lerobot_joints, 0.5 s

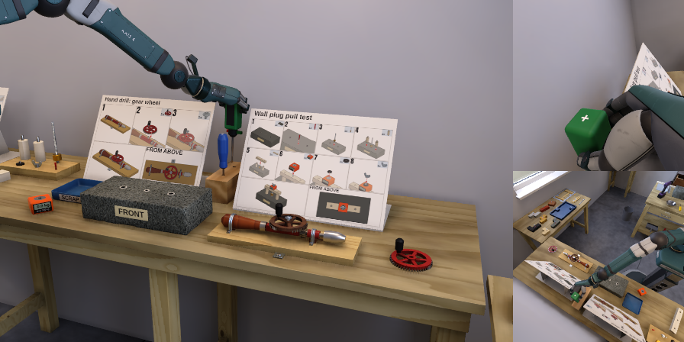R joints -54 68 63 -11 70, 520 689 264, -10 82 -57, 99 8 -6, 36, tips 15 20 124, 20 72 125, 4 71 125. Torso joints 802. Base. Camera 1134 -683 557, -35 88 -32, 93 37 0
{"j1.pos": -53.7, "j2.pos": 67.7, "j3.pos": 62.7, "j4.pos": -11.0, "j5.pos": 70.2, "grip.pos": 38, "thumb_x.pos": 14.8, "thumb_y.pos": 20.3, "thumb_z.pos": 124.3, "index_x.pos": 20.5, "index_y.pos": 71.8, "index_z.pos": 125.3, "middle_x.pos": 4.3, "middle_y.pos": 71.2, "middle_z.pos": 125.1, "t1.pos": 801.9, "forward.pos": 0.0, "left.pos": 0.0, "turn_left.pos": 0.0}

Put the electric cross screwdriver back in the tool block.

{"j1.pos": -53.6, "j2.pos": 68.0, "j3.pos": 63.7, "j4.pos": -14.3, "j5.pos": 68.6, "grip.pos": 22, "thumb_x.pos": 18.7, "thumb_y.pos": 54.2, "thumb_z.pos": 113.4, "index_x.pos": 20.1, "index_y.pos": 50.8, "index_z.pos": 119.2, "middle_x.pos": 4.9, "middle_y.pos": 59.1, "middle_z.pos": 121.3, "t1.pos": 802.0, "forward.pos": 0.0, "left.pos": 0.0, "turn_left.pos": 0.0}
